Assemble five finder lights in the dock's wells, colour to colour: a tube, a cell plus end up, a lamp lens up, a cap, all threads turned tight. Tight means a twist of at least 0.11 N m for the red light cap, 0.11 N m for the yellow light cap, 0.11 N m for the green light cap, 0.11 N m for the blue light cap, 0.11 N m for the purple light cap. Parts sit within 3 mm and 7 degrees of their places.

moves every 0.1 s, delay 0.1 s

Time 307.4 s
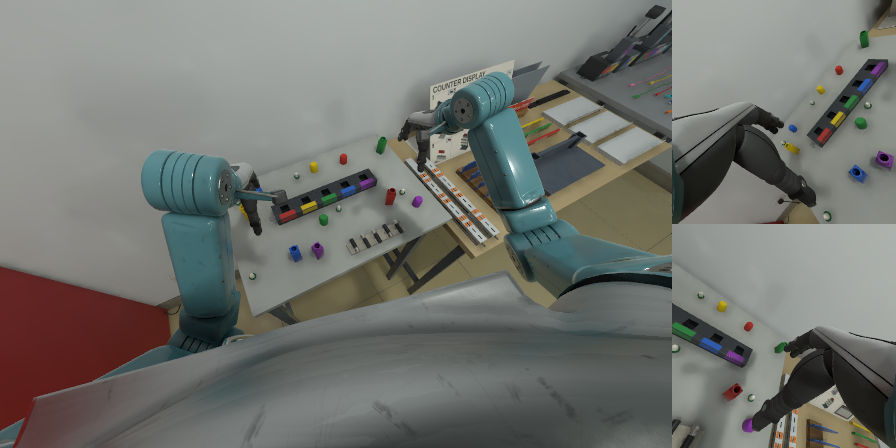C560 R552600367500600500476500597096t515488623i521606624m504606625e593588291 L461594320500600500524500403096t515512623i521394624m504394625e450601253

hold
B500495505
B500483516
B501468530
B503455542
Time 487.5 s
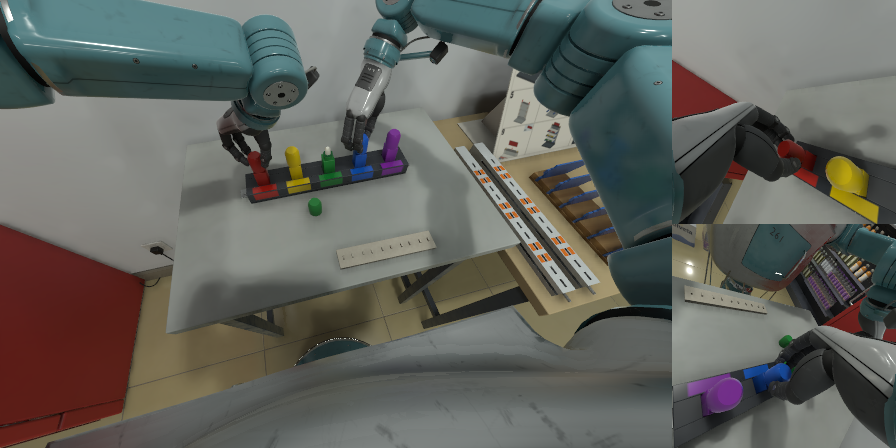C560 R517579351501600501423502436021t514529624i524566625m506566625e582526320 L462579338500600500583501444021t516472624i525436625m506436625e423511287

R501500500500559501500t503522493i498488497e551486479 L500500499499555500500t501478493i497512496m499511496e455493481
R501500499500557501500 L500500499499552500500t502477493
R501500499500550501500 L500500499500546500500
R500500500500542501500e515473486 L499500500500539499500e469503481
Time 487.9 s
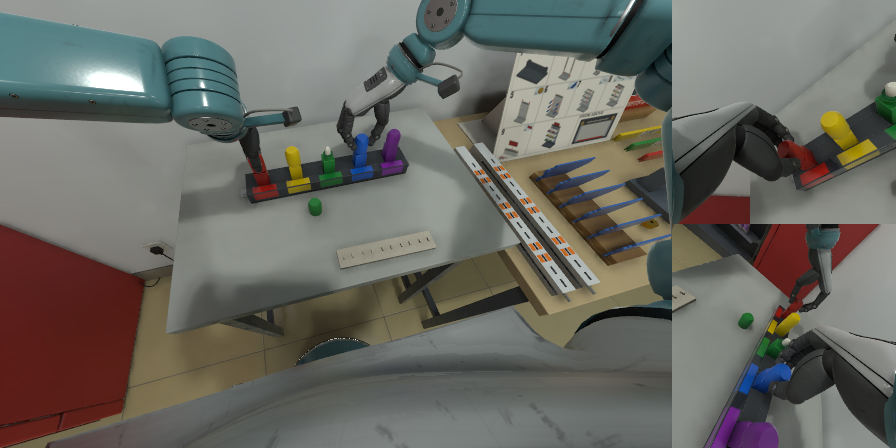C560 R517579351501600499401501511021t514530624i524566625m506566625e599519312 L462579337499600500523500403021t516472624i524436625m506437625e406510279

R500500500501538500500 L499500500499536499500
R500500500500536500500 L500500500500534500500
R500501499500535500500e499488497 L500500500500533500500
R500501499500535500500e500505502 L500500500499532500500e491500492
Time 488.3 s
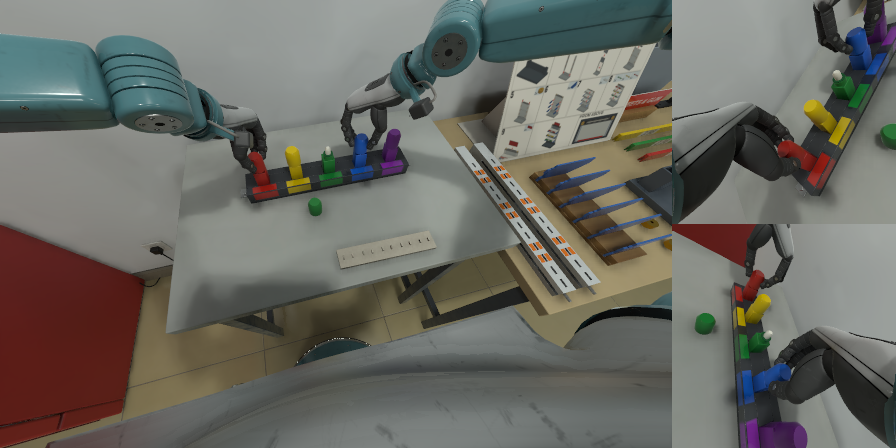C560 R517579351501600499419501559021t514530624i524566625m506566625e600509309 L462579337500600500473500404021t516472624i524436625m506437625e397512273

R500501500500536500500e499516506 L500500500499533500500e496497495
R501500501500538500500e494518509 L500500500500535500500
R500500501500540500500 L499500500500536500500t500477493
R500500501500542500500 L499500501500538500500
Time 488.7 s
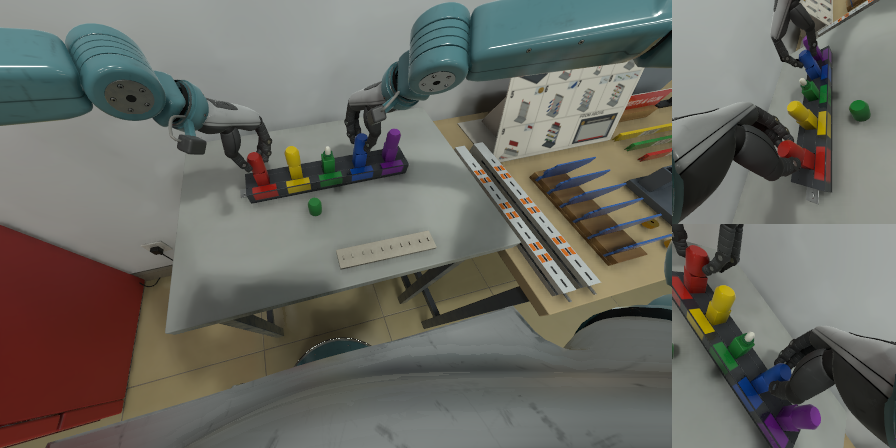C560 R517578351500600499468501595021t514530624i524566625m506566625e597514312 L462578337499600500426499432021t516472624i524436625m506437625e394514271

R499500500500544500500 L499500501500542500500e503527509
R500500500500547500500 L500500500500545500500
R500501500500552499500e453496514 L501500500500550500500
R500501501500557499500e448496512 L501501500500554500500
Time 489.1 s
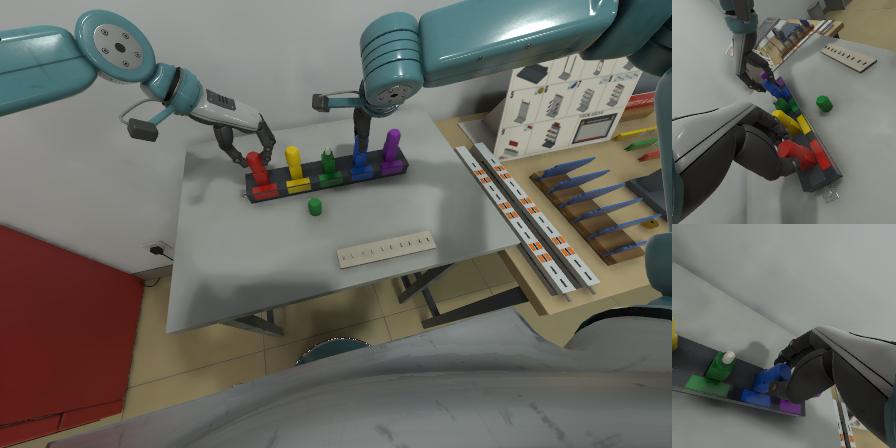C560 R516579351499600499537501593021t514530624i524566625m506566625e581513318 L462579338499600500400499493021t515472624i524436625m506437625e399526278

R500500501500559499500 L500501500501556500500
R500500500500560499500e450497504 L500500500501557501500
R501501500500560499500t504522493i498488496e449488498 L500500501500557501500
R501500500501558499500e456489495 L500500501500555501500
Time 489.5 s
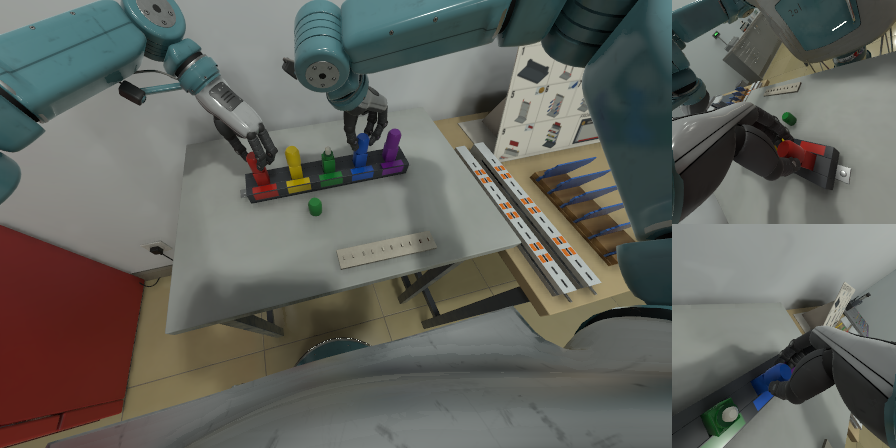C560 R517579351499600499591501542021t514530624i524566625m506566625e560510320 L462579338501600501420500560021t515472624i524436625m506437625e421530290

R500500501501540500500 L500500500500538501500
R500500500500517500500 L500500500500517502500
L499500500
R500500500
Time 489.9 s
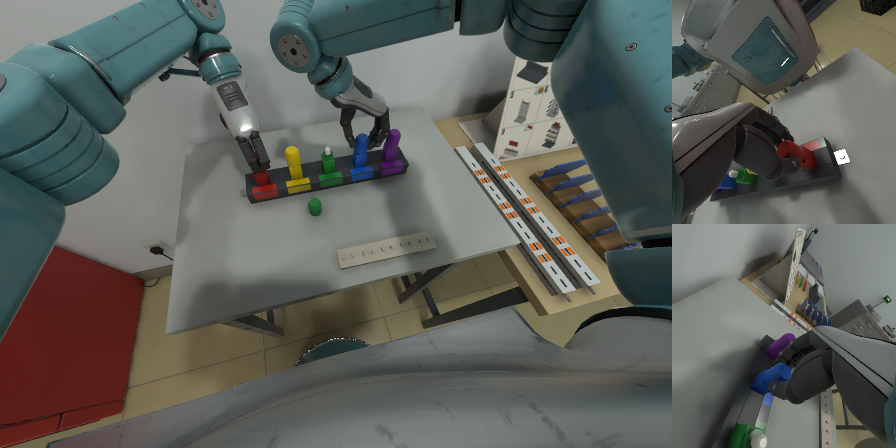C560 R516579351499600500600501507021t515529624i524565625m506566625e553511319 L462579338500600500445500583021t515472624i524436625m506437625e436530293

Lt500482495i499510498m500508497
Rt502513496i499493498m500494498 Lt500490498i499506499m500505499
R500500500500499500500t500502500i500499500m500499500 Lt500498500i500501500m500501500
Rt500499500i500501500m500501500 L500500500t500501500i500499500m500499500
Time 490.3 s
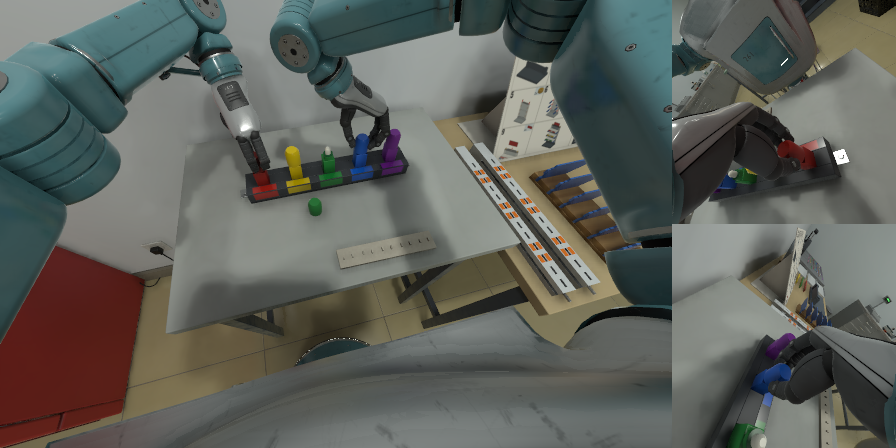C560 R516579351499600500600501508022t515528624i525566625m507566625e553511319 L462579338500600500445500583023t515473625i524435626m506436626e436530293

R500500500500499500500t500499500i500501500m500502500 L500500500500499500500i500498499m500499499
R500500500500498500500t500499500i500502500m500502500 L500500500500498500500t500501499i500498499m500498499
R500500500500496500500t500498500i500503500m500503500 Lt500502500i499498500m500498500
R501500500500486500500t500497500i500504500m500503500 L500500500500498500500t500505500i500495500m500494500
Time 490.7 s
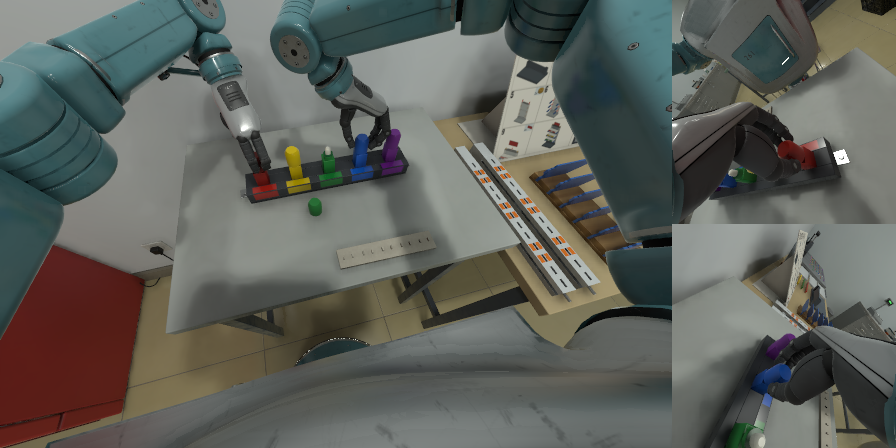C560 R516579351499600500599501511027t514526624i525568625m507569625e553510319 L462579338500600500443500582027t515475624i524433625m506434625e435530293

R501500500501467500500i500502500m500501500e516488498 L500500500500496500500t500503500i500497500
R500500500500452500500 L500500500501487500500i500498500m501497500
R500500500500446500500 L500500500501467500500
R500500500500445500500t500499500e540487494 L498501500500450500500e433499478
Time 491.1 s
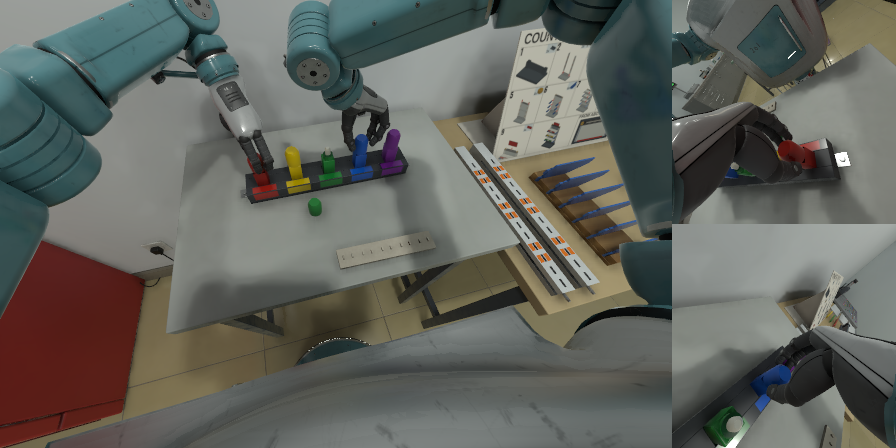C560 R516579351500600500569500573031t514524624i525571625m507570625e564506318 L462579338499600501420498560034t515478624i524429625m506429625e425530291

R500500499500444500500 L498500500500442499500
R500500499500445500500e549496490 L500499499500441499500e441491469
R501500499499446500500t501499500i499500500m500501500 L501498499501443499500
R501500500499449500500e546507488 L500499499501446499500
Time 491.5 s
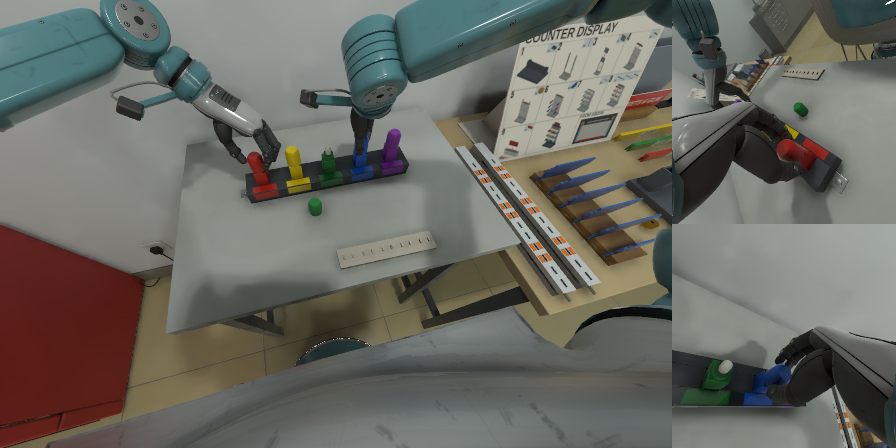C560 R517579351500600499496501600033t515523624i524571625m507570625e583504314 L462579337498600500402498481034t515478624i524429625m507429625e400526279

R501500500500455501500 L500500499501452498500t500499500e478472478
R501500501500460501500 L501500500500458498500
R500500501500463500500 L501500500500461499500e501461490
R500501501499465500500 L500499500500463499500
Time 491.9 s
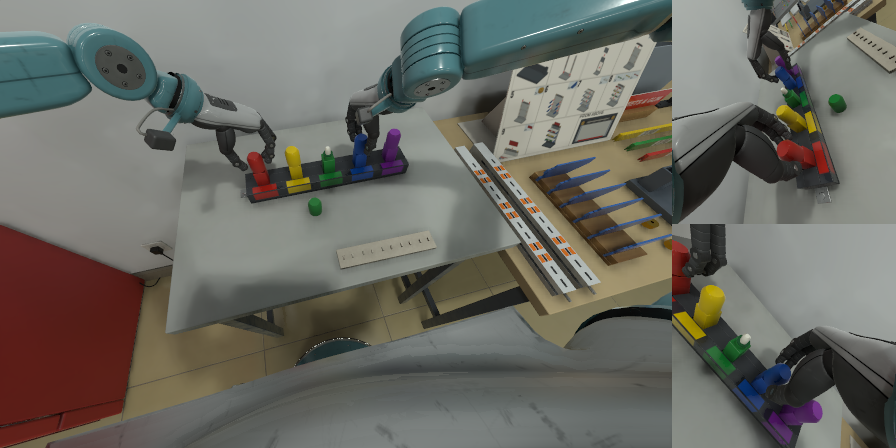C560 R517579351501600499442501582033t515523624i524571625m507571625e596507310 L462579337499600500430499429033t515477624i524429625m507429625e395513272

R500500500499466500500e511503495 L500499499500465499500e509477498
R500500500500467500500 L501500499500466500500e503499502
R500499501501466500500e511525502 L500500501500464500500e501516507
R501500501500464500500 L500500502501462499500e505518511
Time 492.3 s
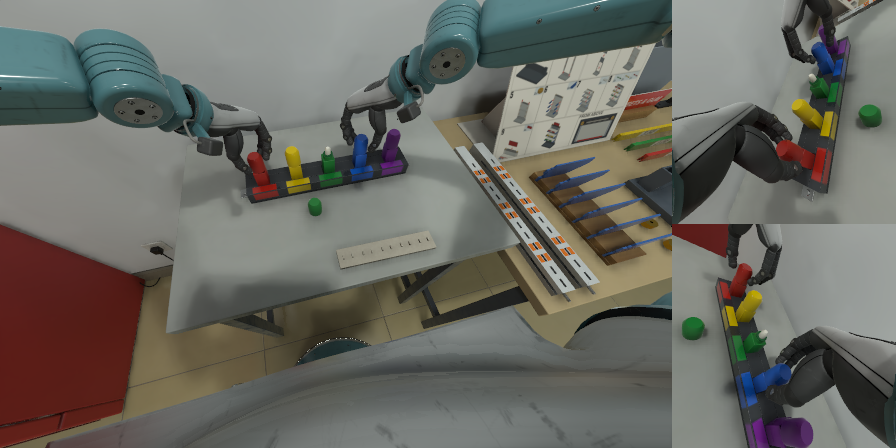C560 R516579351501600500414501551033t515523624i524571625m507571625e600512310 L462579337499600500467499406033t515477624i524429625m507429625e397510273

R502502501499462500500 L501500501501460499500
R500499500500458501500 L501499500500457500500
R499500499500454500500 L500500500500453500500e534495522
R499501500500450500500 L500501501500448500500
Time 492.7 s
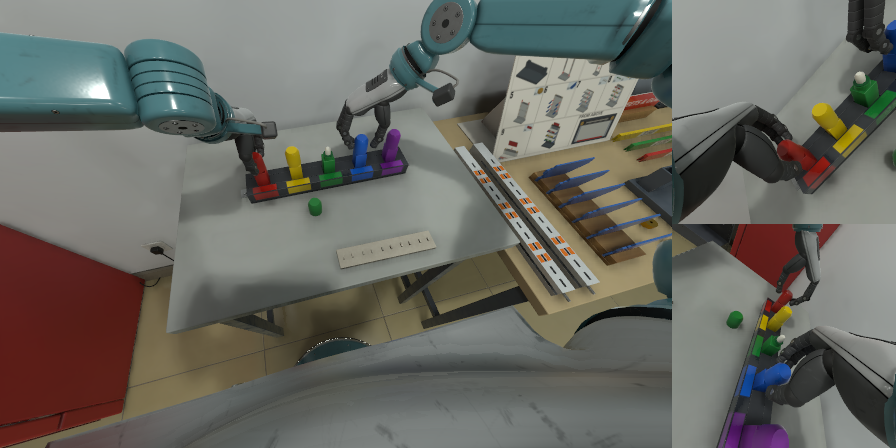C560 R517579351501600499400501494033t515523624i524571625m507571625e597523314 L462579337500600500528500404033t515477624i524429625m507429625e406512280

R499501501500446500500e459513519 L500500501500444500500e545499523
R500500500500444501500 L500500500500442500500e548500521
R500499500500444500500 L500500500500442500500e548503518
R500500500501444500500 L500500500500442500500
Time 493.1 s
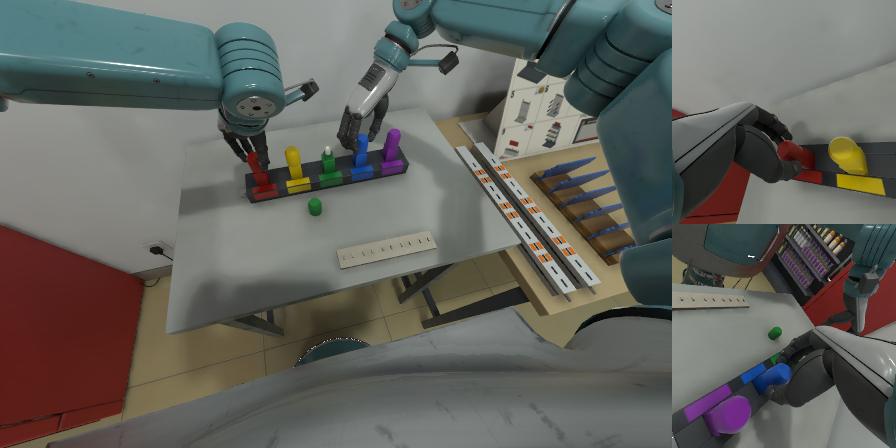C560 R517579351500600500433500425033t515523624i524571625m507571625e578527321 L462578337500600500589500455033t515477624i524429625m507429625e425512288

R499500501501444499500 L501500500500442500500
R500500500501456499500 L501500500500455501500
R500499500500477499500 L500500500500477501500
hold
